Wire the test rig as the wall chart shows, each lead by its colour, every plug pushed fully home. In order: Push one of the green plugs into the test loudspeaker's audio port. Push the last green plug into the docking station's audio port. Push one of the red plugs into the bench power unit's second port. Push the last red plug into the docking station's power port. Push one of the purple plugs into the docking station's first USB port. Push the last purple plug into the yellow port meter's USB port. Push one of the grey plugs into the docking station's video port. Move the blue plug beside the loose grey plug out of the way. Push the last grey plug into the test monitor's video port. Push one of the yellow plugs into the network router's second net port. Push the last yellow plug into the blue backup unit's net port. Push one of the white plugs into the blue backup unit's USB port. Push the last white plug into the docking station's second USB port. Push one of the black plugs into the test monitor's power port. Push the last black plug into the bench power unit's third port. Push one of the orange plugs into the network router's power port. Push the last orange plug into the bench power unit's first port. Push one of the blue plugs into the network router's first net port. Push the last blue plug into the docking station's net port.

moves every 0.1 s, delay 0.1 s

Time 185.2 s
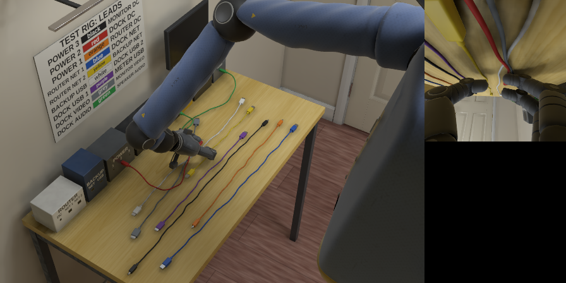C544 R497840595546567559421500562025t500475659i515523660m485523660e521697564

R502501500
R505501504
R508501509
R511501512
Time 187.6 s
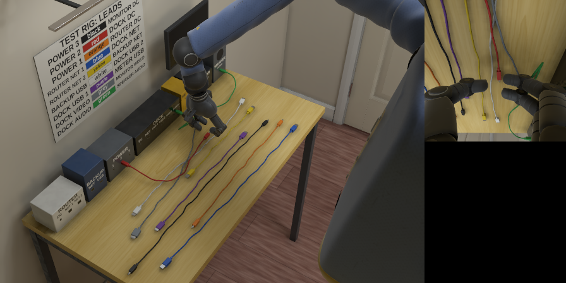C544 R501832609514597518421500561025t500475659i515523660m485523660e575684608

hold
hold
hold
R501498500
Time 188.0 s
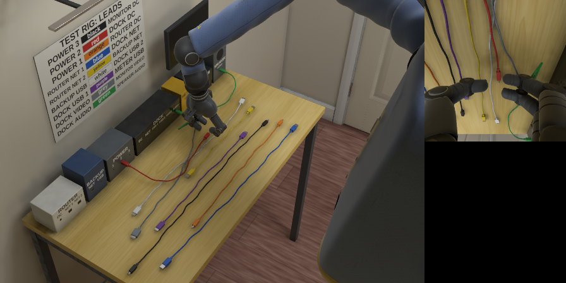C544 R501832609514597518421500561025t500475659i515523660m485523660e576684608

hold
hold
Ri500500499
hold
R501500499500499500500
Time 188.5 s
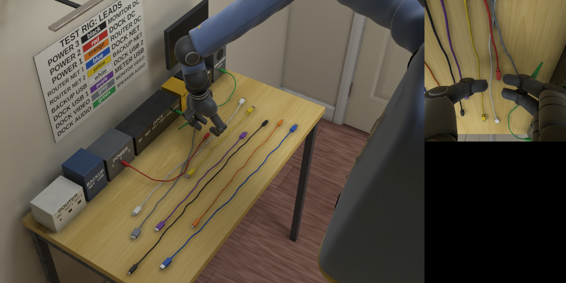C544 R501832610513597518421500561025t500475659i515523660m485523660e576683608

R499512501500493500500i500501500
R496525504500486500500
R497525503500489500500
R499517500
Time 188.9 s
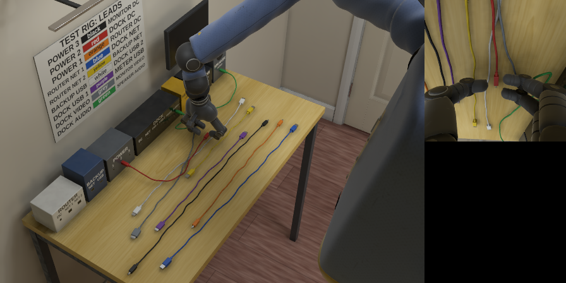C544 R500839611512597519414500550025t500475659i515523659m485523660e575687607

R500509499i500500501
R500505498
R501503498
hold
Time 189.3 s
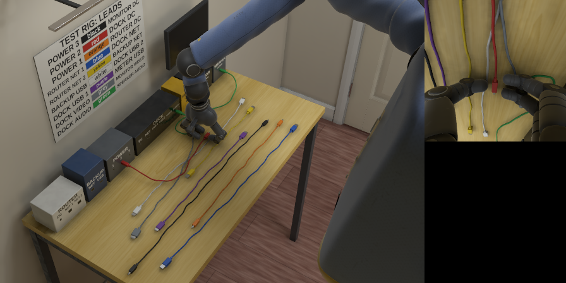C544 R500843611511598519413500550025t500475658i515523659m485523660e574690606

hold
R501499498
R501497498500499499500t500504501i500497502m500496500
R501497499t500505500i500496501m500495500
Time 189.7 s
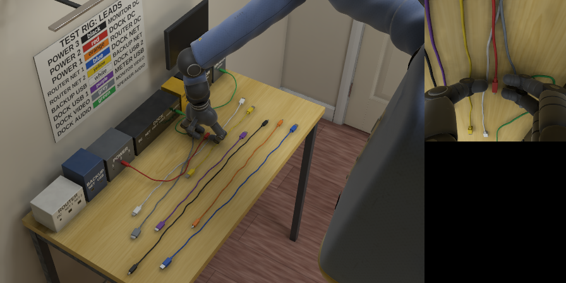C544 R500843611511598519413500549025t500475659i515523660m485523660e574690606

Rt500505500i500495500m500495500
R501498498t500504500i500495500m500495500
Rt500503500i500495500m500495500
Rt500503500i500495500m500495500
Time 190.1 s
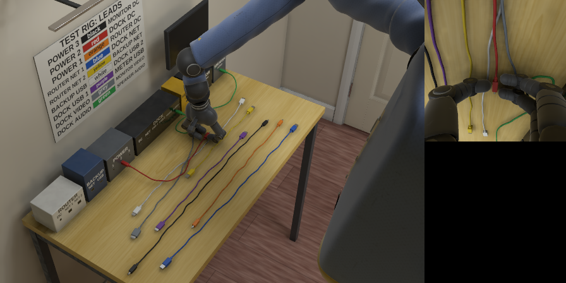C544 R500843611511598519413500549013t500481659i515517660m485516660e574690607

Rt500504500i500495500m500495500
Rt500504500i500495500m500495500
Rt500504500i500495500m500495500
Rt500499500i500495500m500500499
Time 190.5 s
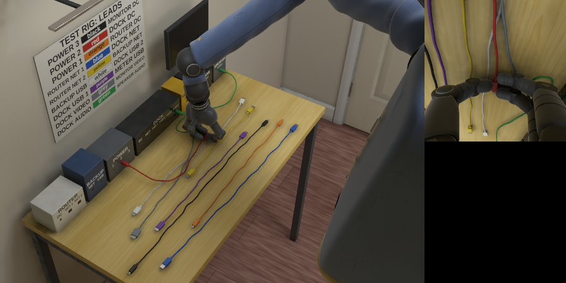C544 R500843611511597519413500549004t500485659i515511660m485512661e574690606

Ri500495500m500500499
Rt500499499i500494500
Ri500494500
Rt500503498i500499498m500498499
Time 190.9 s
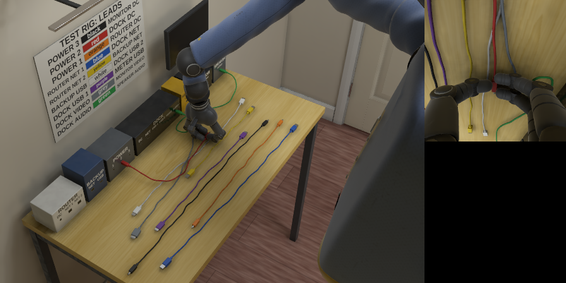C544 R500843611511597519413500549004t500483659i515507661m485512660e574690606

Rt500506498i500498498m500497499
R500496499
R500492499
R500489499i500497498m500496498
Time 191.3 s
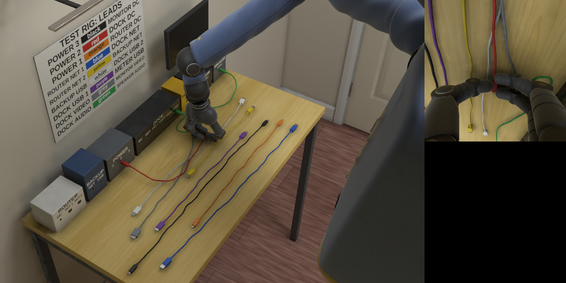C544 R500842611511597519413500549002t500485659i515507661m485512661e574689607

R501486499t500505498i500496497
R501484499t500505497i500495497m500495497e501491502
R501485499t500506497
R500490498i500494497m500494497
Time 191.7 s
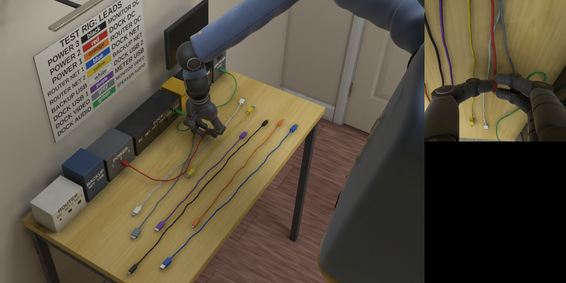C544 R500837611511598519413500549002t500485659i515508661m485512661e575686608

Ri500494496
Rt500507496m500493497
Ri500493496
R500497498500499500500
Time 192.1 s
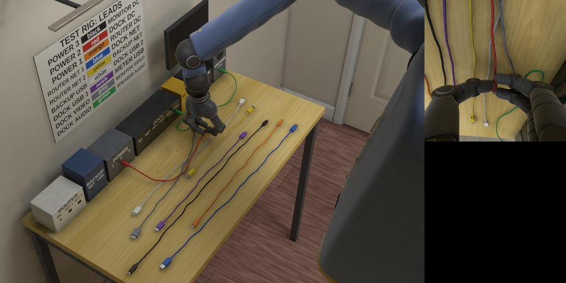C544 R500835611511597519413500549002t500486659i515508661m485512661e575685608

R497492495500492500500m500493496
R493486491501485501500
R490483488501483501500
R489483486500482500500e494488499
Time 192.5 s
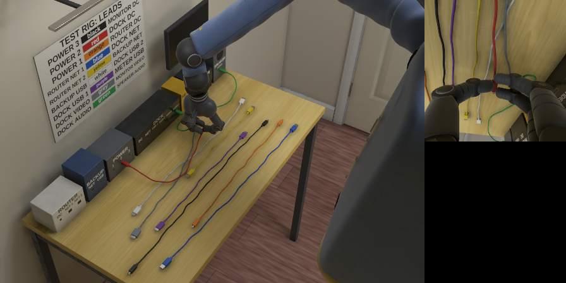C544 R498832609507597521406499535001t500485659i515507661m485512661e576682609

R486484484500482500500e492488498
R484485484500482500500e493490498
R485489483500483500500e491491497
R484490483500483500500
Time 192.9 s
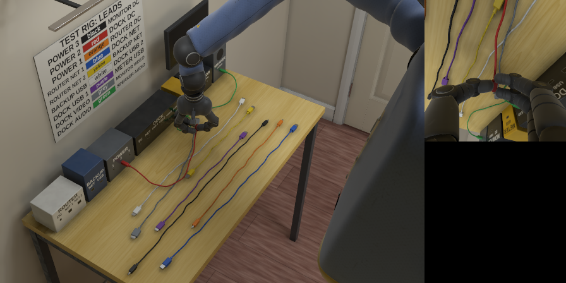C544 R491826603501597523400499508002t500485659i515507661m485512661e573677608

R483492482500482500500
R482493482500482501500
R483496481499482501500
R483498482500482501500
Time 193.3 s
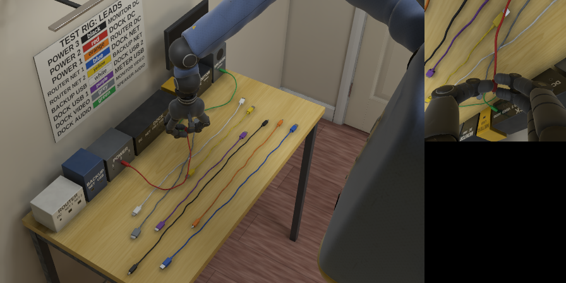C544 R483823595495597522402499481002t500485659i515507661m485512661e569673607

R482499483500483501500
R482500483500483500500e491505495
R481502485500482500500e495513496
R480504487500482501500
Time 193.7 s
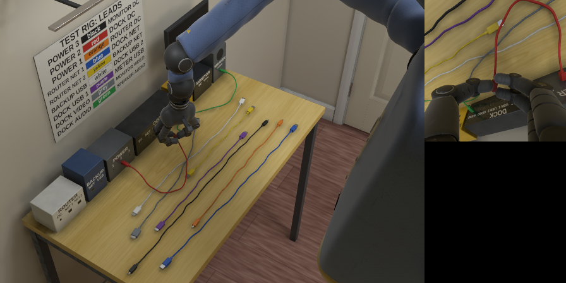C544 R474824588489597519411499455002t500485659i515507661m485512661e565673604

R479505490500482501500
R479508492500482501500
R479510496499482501500
R480511500500482501500e494513495
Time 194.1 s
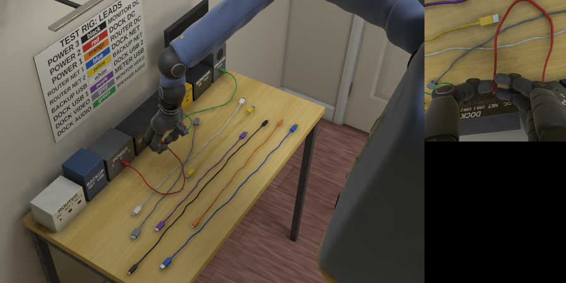C544 R465828585484598515427499432002t500486659i515507661m485512661e560676602

R484510502500482501500e498516497
R489508504500484501500e499514498
R493505504500490501500e499510498
R496503502
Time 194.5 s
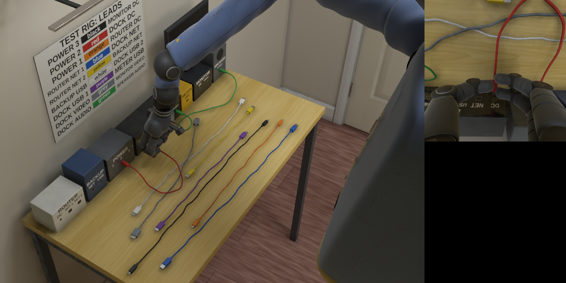C544 R458833587481598510446498416002t500486659i515507661m485512661e559681600

R498501499
hold
R500498499
hold
hold
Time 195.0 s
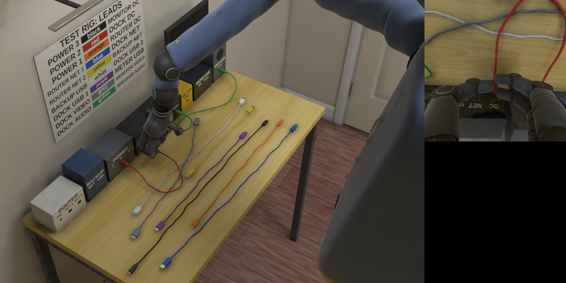C544 R457834587480597510447498415002t500486659i515507661m485512661e558682600

hold
R493499503500500501500
R486500506
R488500505501500501500
R493500502
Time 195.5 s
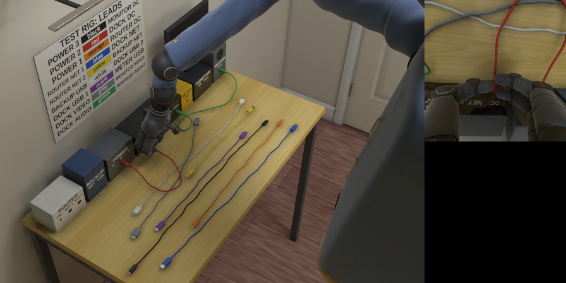C544 R454834589479597510447497415002t500486659i515507661m485512661e557683599

R497499501
R497498501
R496498502
R496498502
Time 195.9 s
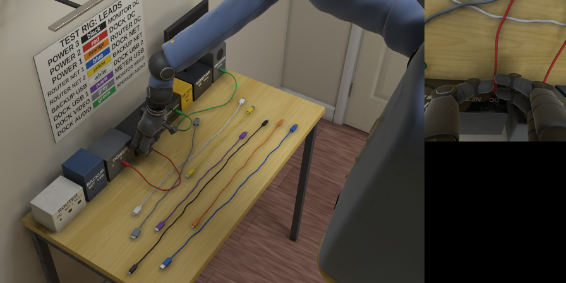C544 R452834590479597510447497415001t500486659i515507661m485512661e556684598

hold
hold
R497498501503500505500
R496497502506500510500t500506497i500494497m500494497e512502507
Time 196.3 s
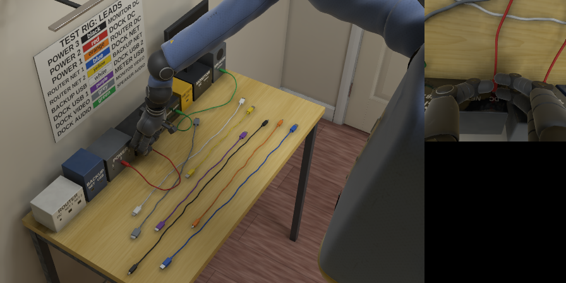C544 R451834590479597510447497415001t500486659i515507661m485512661e555684598

R496496502507500512500e514503508
R496496502508500513500t500505497i500495497e515504508
R495496502508500513500m500495497
R495496501508500513500t500505498
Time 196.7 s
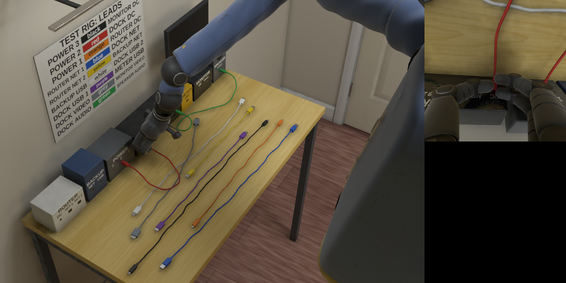C544 R450834591464591520448498415001t500486659i515507660m485512661e562685601

R495496502507501513500i500496498e520518507
R494496502507500512500e521523506
R495496503505500508500e513515503
Re505506501
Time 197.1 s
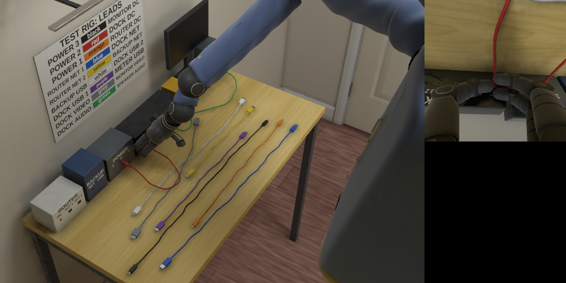C544 R450834591449581530448499415000t500485659i515506658m485507659e570691604

hold
Rt500505497
Rt500506497i500495500m500499500
R498497501t500511494i500492498m500496498
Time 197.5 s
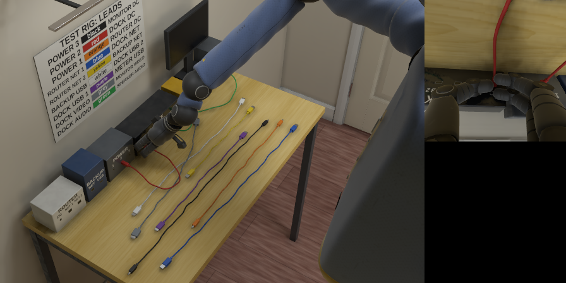C544 R450833591448579531448499415000t500485659i515507658m485507658e571692605

R502497499t500513492i500490497m500494497
R503497497t500507495i500496498m500500499
R504495496t500496499i500508500m500512502
R504492495t500489499i500515500m500518503
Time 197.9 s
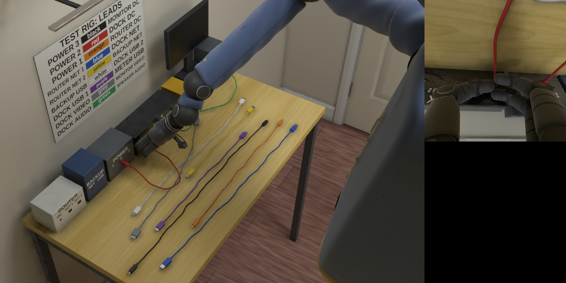C544 R451833591447579531448498415000t500487659i515507660m485503656e572692605

R505489494500498500500t500488501i500515500m500517503
R507487489499493498500t500492501i500510501
R509487483498487496500t500497500e506483506
R510488476498483495500e508486506
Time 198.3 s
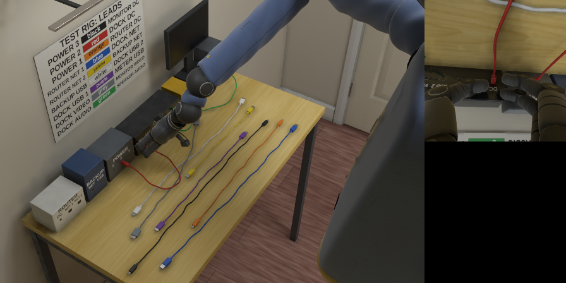C544 R453829588446580528452498412024t500476659i515522660m485522660e575689607

R509488473499483495500e513497506
R509491470499483495500e509499504
R508492469499483495500
R507493469499483495500
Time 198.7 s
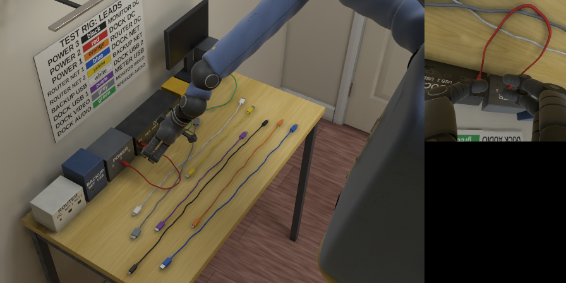C544 R457825577447584513475499403026t500475659i515523660m485523660e579685609

R506495469499483494500
R506496468499483494500
R506496468500483494500e483489494
R506497468501483494500
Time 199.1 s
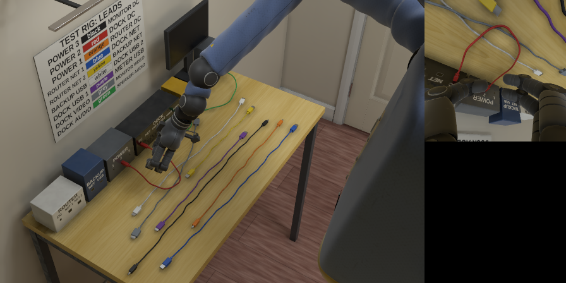C544 R460824563453588499501499400026t500475659i515523660m485523660e576681609

R505498467501483495500
R505500467501483495500e487506493
R504499468501484494500e488509493
R505501468502484494500
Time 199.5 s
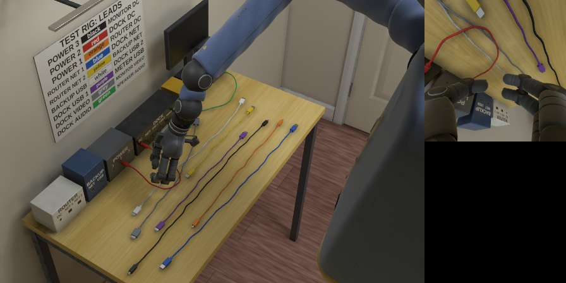C544 R462823549461592489527500404026t500475659i515523660m485523660e569678606

R505502467503483495500
R505504467503483495500
R505505468503483495500
R505507469503483496500
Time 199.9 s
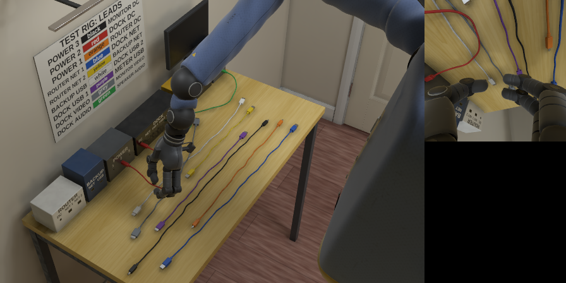C544 R464825535472595484550500413026t500475659i515523660m485523660e559678601

R505509470503484496500e480513485
R505510475504484496500e480515484
R504510480504484496500
R502507486503487497500
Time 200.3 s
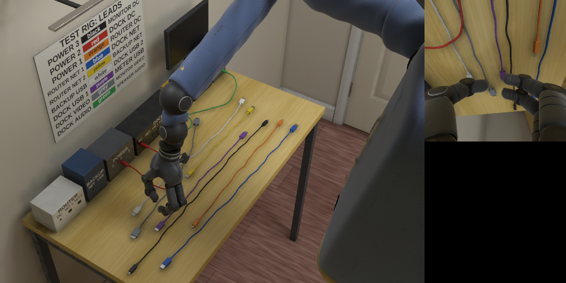C544 R466829522482597483570500429026t500475659i515523660m485523660e549681594

R501504491502491498500
R501501496502495499500
hold
hold
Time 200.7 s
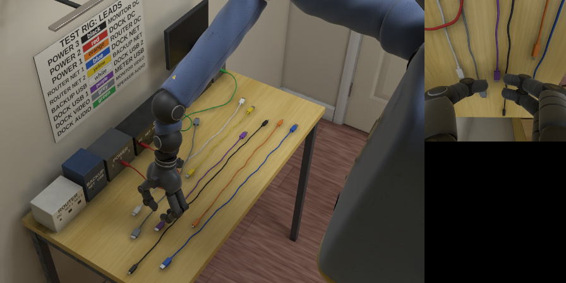C544 R467832518488598484580500440026t500475659i515523660m485523660e542681589

R499514498500497500500
R498527498500494500500e498526493
R498526498e504532496
R499516499500499500500e507523500
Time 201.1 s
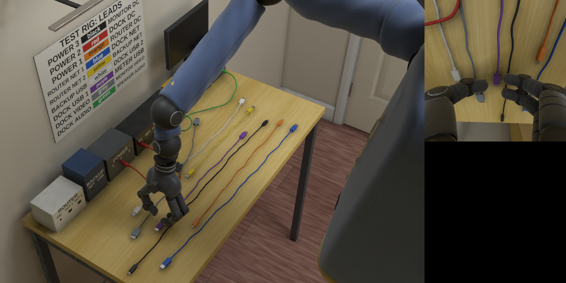C544 R466838518489598483583500444026t500475659i515523660m485523660e541686587

R501510499e503513499
R501505499
hold
R500502499
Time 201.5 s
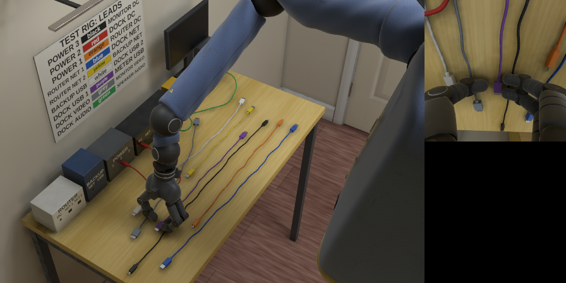C544 R466844518490598483584499445026t500475659i515523659m485523660e542692587

hold
hold
R500499498i500501502
R500498498
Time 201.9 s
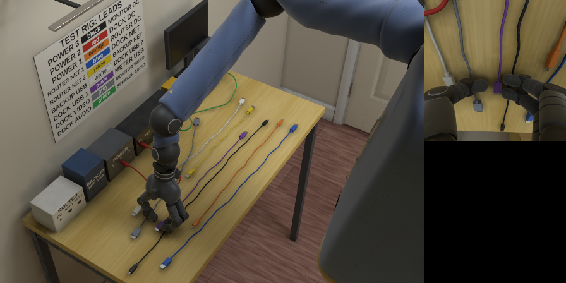C544 R466844518490598483584499445025t500475659i515523659m485523660e542693586

R501498497i500501502
R503499497t500501500
R503499497t500503499i500499500m500498499
R503499497t500505498i500498499m500496499
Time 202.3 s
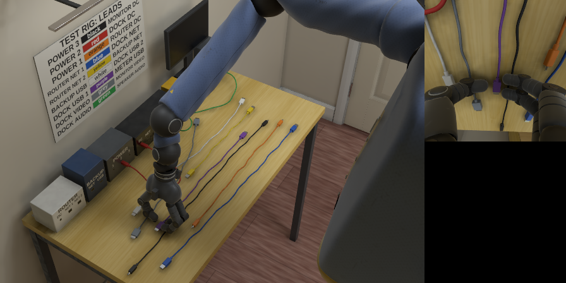C544 R467843517490598483584500445025t500475659i515522660m485523660e542692587

Rt500507497i500496498m500494498
Ri500496498
Rt500500502i500498501m500498501
Rt500501503i500497502m500497502
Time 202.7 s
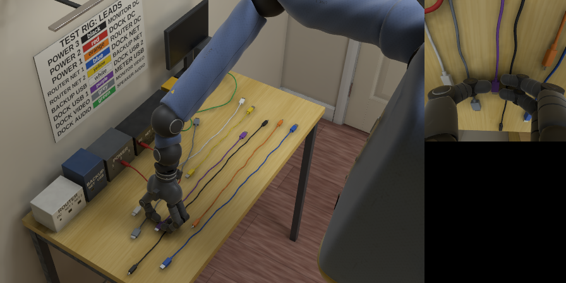C544 R467843517489598483584500445013t500482656i515518658m485518658e543693587

Rm500497501
Rt500504500i500496500m500495500
Rt500504500i500495500m500495500
Rt500499500i500495500m500499500
Rt500499500i500495501
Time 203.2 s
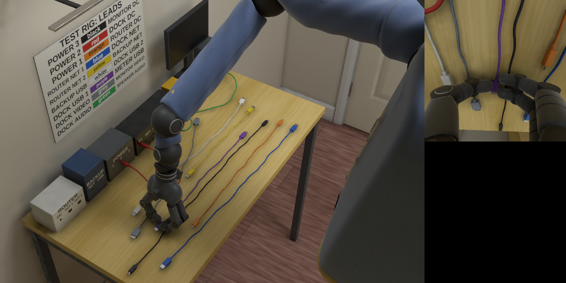C544 R467843517489598483584500445009t500484659i515515660m485515661e543692587

Ri500495500m500500499
Ri500495500
Ri500495500
Ri500495500
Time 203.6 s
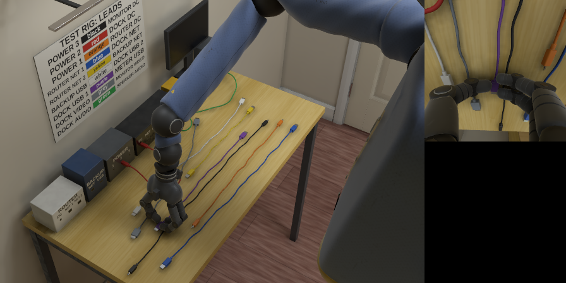C544 R467843517489598483584500445007t500482659i515510660m485515660e543692587

Ri500494500
Rt500502499i500499499
Rt500505498i500498498m500497499
Ri500498498
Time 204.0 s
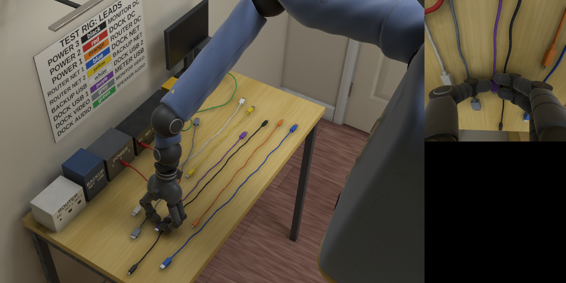C544 R467843517490598483584500445007t500482659i515507661m485515660e543692587

R501497499
R501494499
R500489498t500504498i500496498m500496498
R500486498
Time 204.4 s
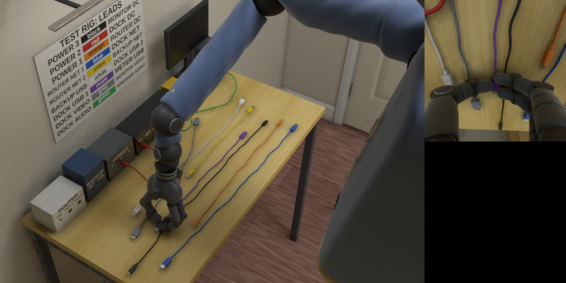C544 R467842517489598483584500445005t500483659i515508661m485515660e543692587

R500485499t500505498i500495498
R500486499t500506497i500495497m500495498
R500491499
Rt500507497i500494497m500494498
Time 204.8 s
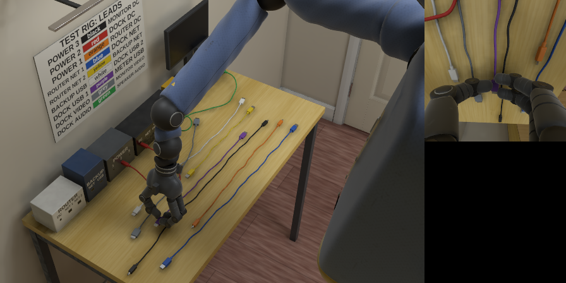C544 R467837517489598483584500445005t500484659i515508661m485515660e544688589

Rt500507496m500494497
Rt500508496i500493497m500493497
hold
hold
R502489507500508501500
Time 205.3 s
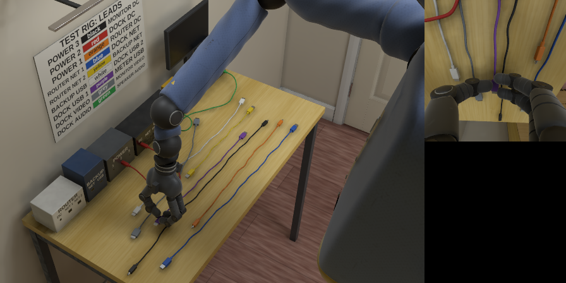C544 R467836517489598483584500445004t500484659i515507661m485515661e544688589

R504480517500516501500
R506479527500519501500e523490519
R506481532500519501500
R506484534500519500500
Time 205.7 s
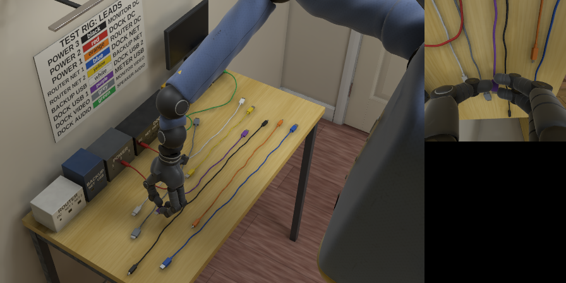C544 R469830524485598486571501430004t500484660i515507661m485514661e551685595

R506488536501519500500
R506491536501519500500
R506492537501519501500e525498514
R507495538501519501500e523499512
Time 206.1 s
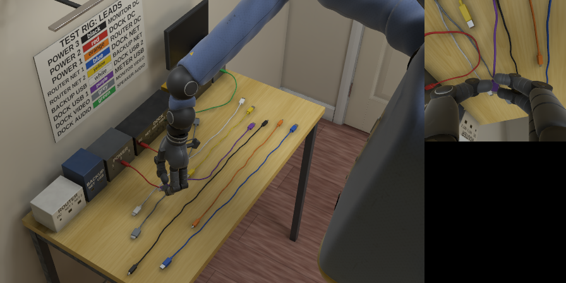C544 R471825541481598491548502412004t500484660i515506661m485514661e563683602

R507496538501518501500e522499511
R507498538501518500500e519500509
R506498538501519500500
R505499537501519501500
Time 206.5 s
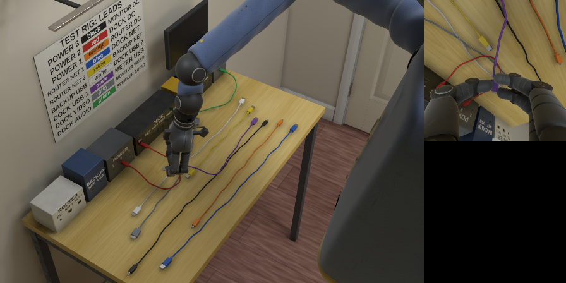C544 R475823559478598498521503402004t500484660i515506661m485514661e573682607

R504500538502519501500
R503501538502519500500
R501502538501519500500e506502502
R497504537501518500500
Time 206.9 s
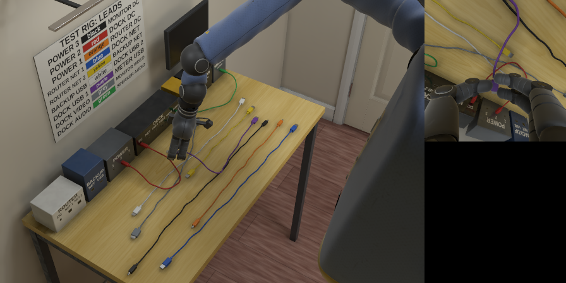C544 R477824576478597506491504400004t500484660i515506661m485514661e580683610

R495506536502518500500
R492509535502519500500
R488511532502519500500
R486512525502519500500
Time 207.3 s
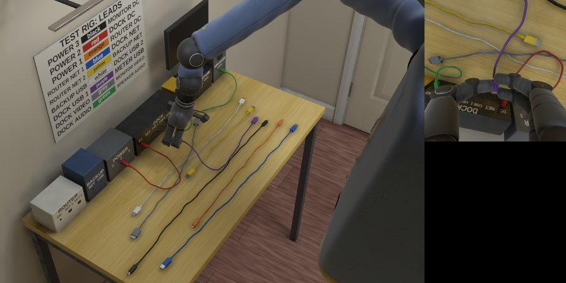C544 R475827593481597513463505407004t500484660i515506661m485514661e580686610

R485511518502517501500
R489508510502510500500
R493504505501504500500
R496501501e492502496
